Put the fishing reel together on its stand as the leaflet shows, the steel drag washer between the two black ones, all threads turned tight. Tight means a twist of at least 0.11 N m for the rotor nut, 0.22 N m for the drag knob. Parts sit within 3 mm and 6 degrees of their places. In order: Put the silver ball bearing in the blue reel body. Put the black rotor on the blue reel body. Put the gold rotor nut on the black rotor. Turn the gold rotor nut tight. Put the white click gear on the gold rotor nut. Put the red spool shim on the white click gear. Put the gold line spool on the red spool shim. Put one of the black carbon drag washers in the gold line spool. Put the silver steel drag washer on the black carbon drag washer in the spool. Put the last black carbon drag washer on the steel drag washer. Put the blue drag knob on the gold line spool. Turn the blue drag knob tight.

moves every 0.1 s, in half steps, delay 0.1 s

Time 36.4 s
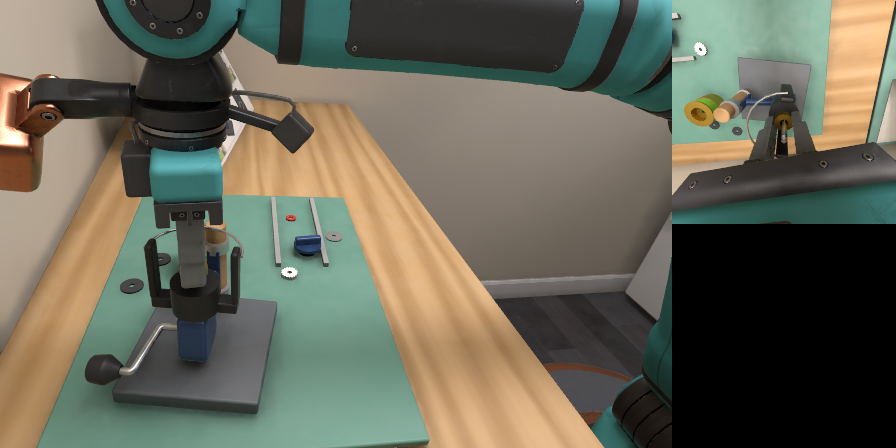C531 R473568330500600500530500405022

R503498497
hold
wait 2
R503498500500500500490
R503500500
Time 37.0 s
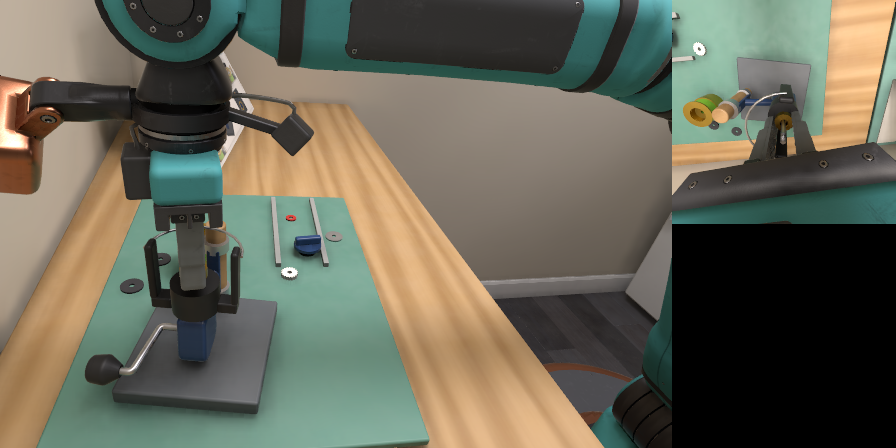C531 R473568330500600500530500405022

R503502500
R503502500500506500500
R503502500500542500500
R503500500498582501500
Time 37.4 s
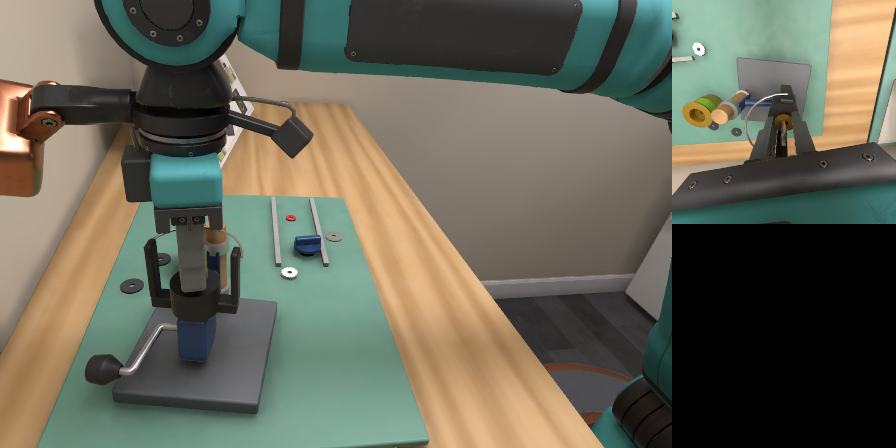C531 R473568330500600500530500405022

R503500500498614501500
R503500500500628500500
R503500500500632500500
R503500500500634500500
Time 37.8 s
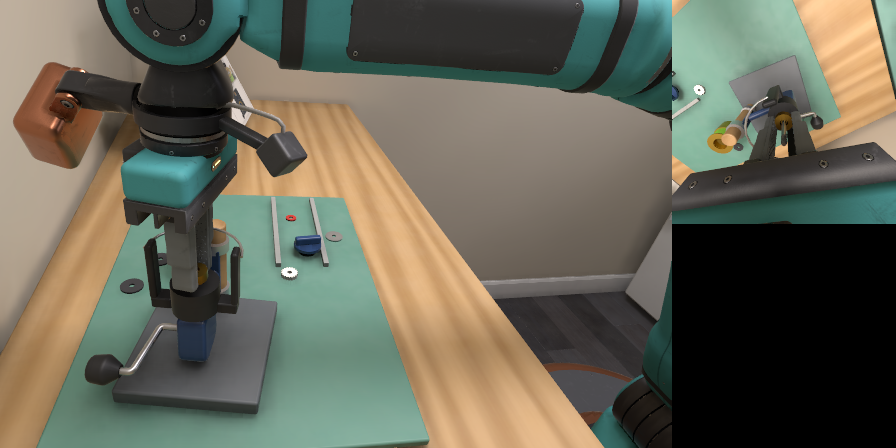C531 R473568330500600500477500403022

R503500500500632500500
R504500499500632500500
R504498499500632500500
R504498499500634500500
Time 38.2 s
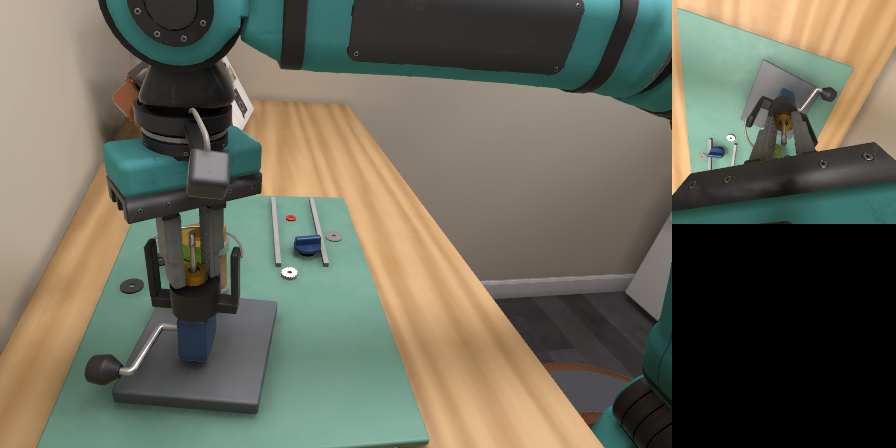C531 R473568330500600500416500445022

R504498499500634500500
R504498499500632500500
R504498499500632500500
R504498499500632500500
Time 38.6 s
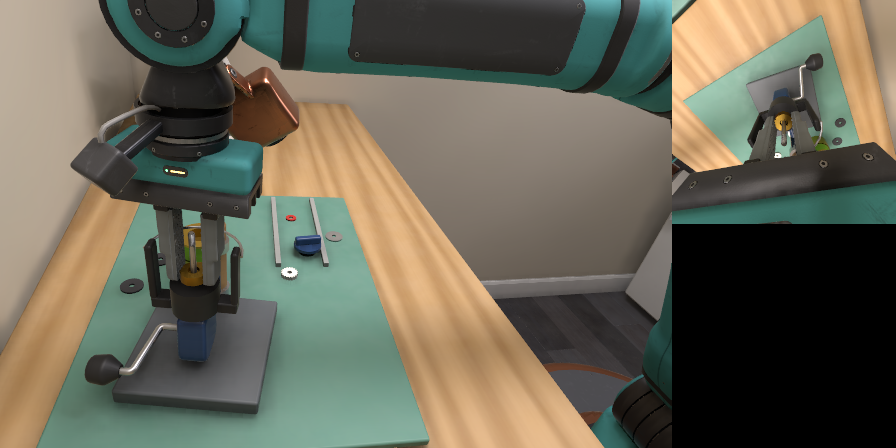C531 R473569330500600500402500519022

R504498499498632501500
R504498499498624501500
R504498499498588501500
R504498499500548500500
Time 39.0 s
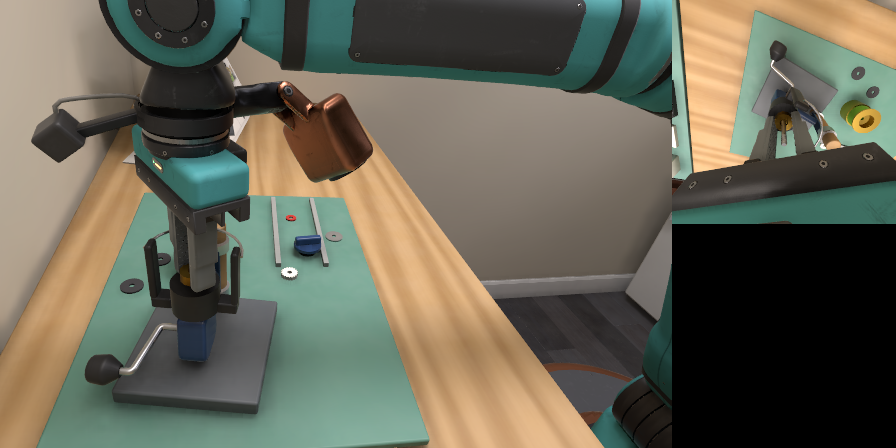C531 R473569330500600500448499585022

hold
hold
hold
hold
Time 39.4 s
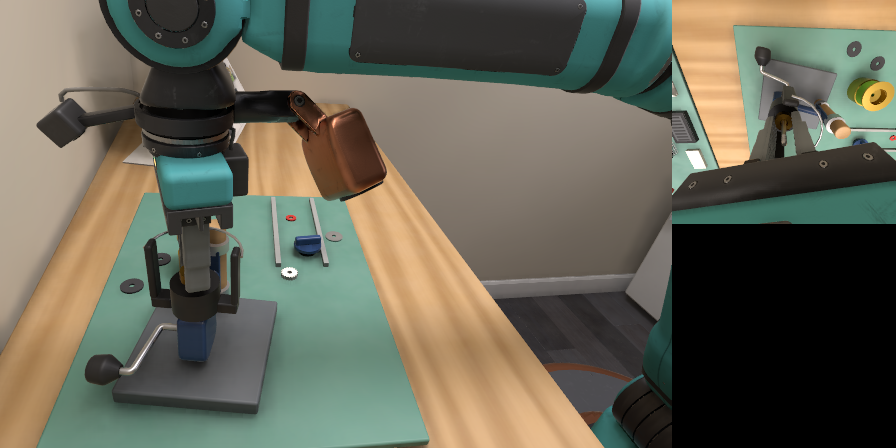C531 R473569330500600500460499591022

R503498500500500500510
R503498500500500500507
hold
hold
R502498499500474500500
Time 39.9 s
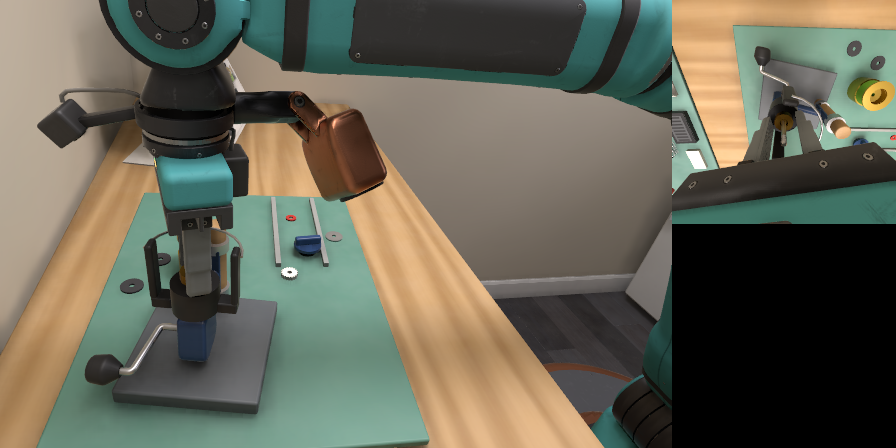C531 R473569330500600500460500592032

R503496497500430500500
R503496497500386500500
R504496499500362500500
R503496500500356500500
